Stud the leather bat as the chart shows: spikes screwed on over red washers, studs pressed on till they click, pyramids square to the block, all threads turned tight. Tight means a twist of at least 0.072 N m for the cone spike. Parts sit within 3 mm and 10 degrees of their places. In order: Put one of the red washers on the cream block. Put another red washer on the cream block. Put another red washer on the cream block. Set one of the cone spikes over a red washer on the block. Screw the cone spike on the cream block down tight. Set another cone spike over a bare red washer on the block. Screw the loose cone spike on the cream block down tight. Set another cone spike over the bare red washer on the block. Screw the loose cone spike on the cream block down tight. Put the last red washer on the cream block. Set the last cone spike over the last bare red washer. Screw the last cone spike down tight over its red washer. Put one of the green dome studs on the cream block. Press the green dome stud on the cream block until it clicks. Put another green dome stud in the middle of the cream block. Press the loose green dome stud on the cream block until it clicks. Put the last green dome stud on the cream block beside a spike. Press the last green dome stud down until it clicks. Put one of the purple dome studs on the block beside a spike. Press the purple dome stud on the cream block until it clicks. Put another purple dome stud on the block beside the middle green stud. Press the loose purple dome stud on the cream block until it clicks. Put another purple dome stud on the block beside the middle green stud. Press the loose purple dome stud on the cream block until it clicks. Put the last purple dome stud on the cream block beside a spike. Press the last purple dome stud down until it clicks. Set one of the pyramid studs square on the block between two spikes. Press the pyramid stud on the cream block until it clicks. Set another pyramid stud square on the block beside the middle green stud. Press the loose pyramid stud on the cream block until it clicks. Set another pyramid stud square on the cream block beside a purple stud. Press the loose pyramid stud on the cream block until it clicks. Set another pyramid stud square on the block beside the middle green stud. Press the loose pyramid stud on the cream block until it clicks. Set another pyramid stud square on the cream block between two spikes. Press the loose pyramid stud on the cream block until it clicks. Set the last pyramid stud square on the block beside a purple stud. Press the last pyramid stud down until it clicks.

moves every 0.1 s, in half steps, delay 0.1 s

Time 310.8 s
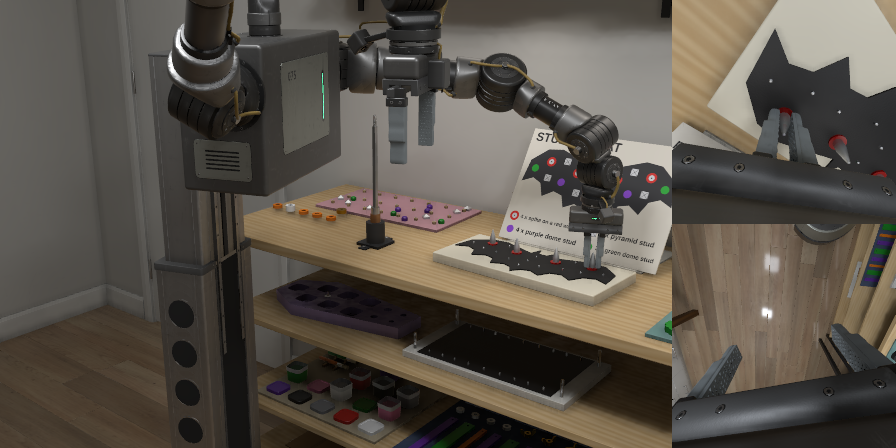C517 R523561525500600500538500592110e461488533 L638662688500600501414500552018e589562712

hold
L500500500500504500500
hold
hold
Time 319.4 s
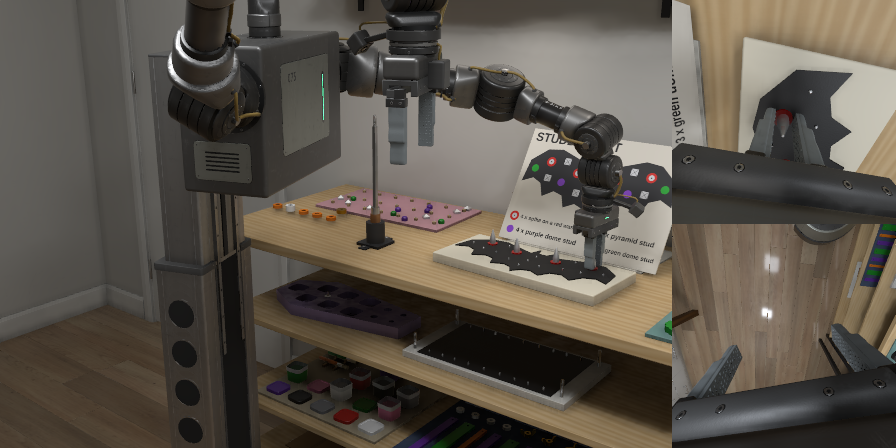C517 R524561524500600500538500592110e461488533 L639662687500600500451500413022e588570713

L499500502500388500500
L498500499500390500500
L500500500500390500500e499506497
L500500500500390500500
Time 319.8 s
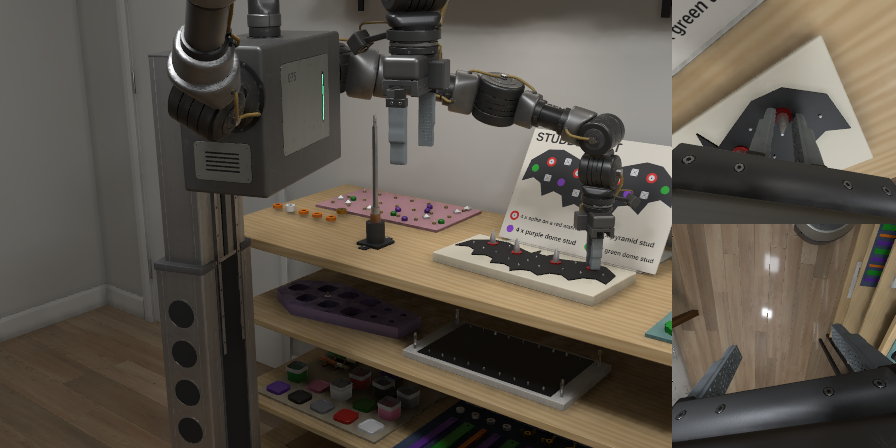C517 R524561525500600500538500592110e461488533 L639662687500600500530500405022e587573712

L500498500500390500500e501498498
L498500499500388500500
L500498500500388500500e501498498
L500500500500390500500
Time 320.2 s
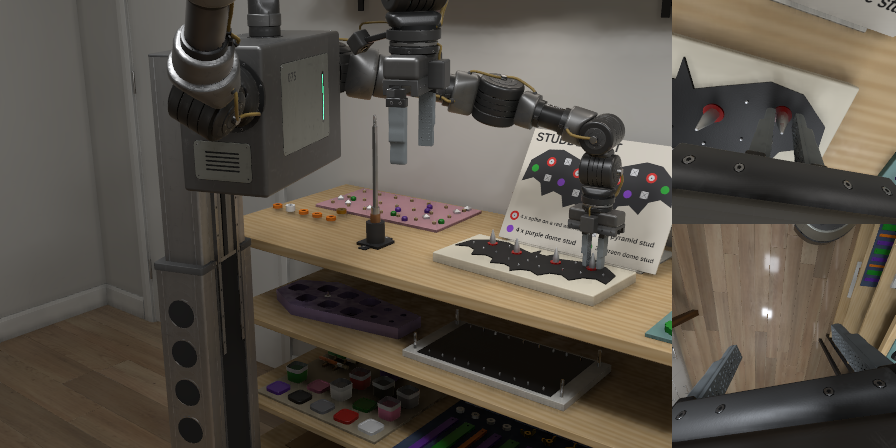C517 R524561525500600500538500592110e461488533 L639662687500600500590500456022e587573712

L500500500500390500500e503498499
L498500499500388500500
L500498500500390500500e500498500
L499500502500388500500e500496500
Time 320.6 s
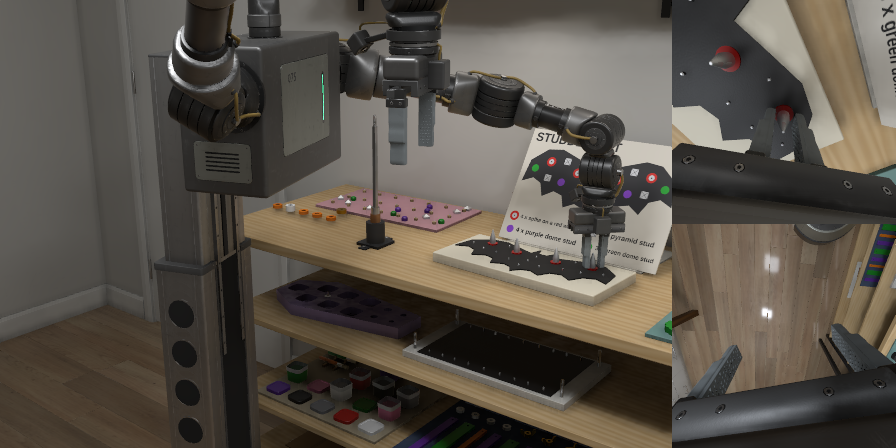C517 R524561524500600500538500592110e461488533 L639662687500600500594500535022e587573712

L500500500500388500500
L500500500500388500500e497500501
L498500499500388500500
L500498500500390500500e500498500
